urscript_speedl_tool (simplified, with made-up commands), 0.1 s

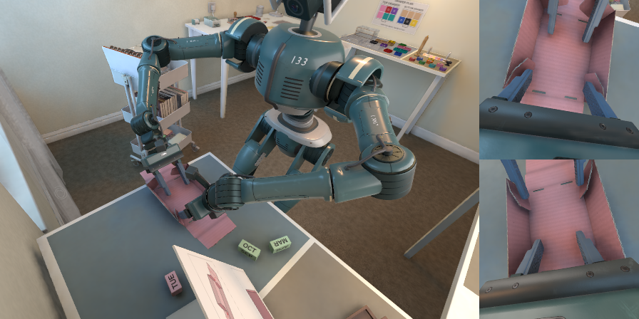R -142 578 498, 47 75 -46, -70 0 -71, 57. L -71 567 422, -42 80 42, 71 0 70, 88. Base. Camera 1375, 6 67 74, 100 -9 0

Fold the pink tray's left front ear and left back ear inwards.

right: speedl(in_tool([0.000, 0.000, 0.000, 0.00, 0.00, 0.00]), a=5)
right: rq_move(121)
left: speedl(in_tool([0.023, -0.002, 0.008, 0.00, 0.00, 0.00]), a=5)
left: rq_move(35)
set_base([0.000, 0.000, 0.00])
